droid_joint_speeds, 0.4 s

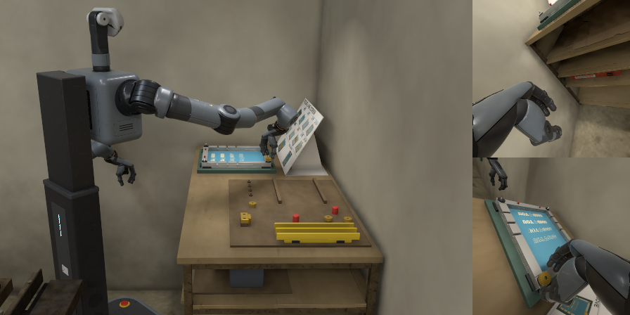R joints 56 44 -37 52 96 -77 -69, 682 -283 962, 0 0 -100, 26 96 0, 38, tips 17 19 124, 26 74 124, 6 74 125, -13 40 66. L joints 21 85 -100 125 -37 -50 124, 290 261 788, 1 0 -100, -100 0 -1, 30, tips 17 -24 124, 26 -70 125, 6 -70 125, -13 -41 66. Torso joints 735. Base. Camera -865 -1546 1597, 69 65 -31, 69 -72 1

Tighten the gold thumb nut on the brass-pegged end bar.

[0.01, -0.04, 0.00, -0.08, -0.01, 0.01, -0.06, 0.67, 0.000, 0.012, 0.000, 0.000, -0.012, 0.000, 0.000, -0.012, 0.000, 0.000, 0.000, 0.000, 0.00, 0.00, 0.00, 0.00, 0.00, 0.00, 0.00, 0.69, 0.000, 0.000, 0.000, 0.000, 0.000, 0.000, 0.000, 0.000, 0.000, 0.000, 0.000, 0.000, 0.000, 0.000, 0.000, 0.000]
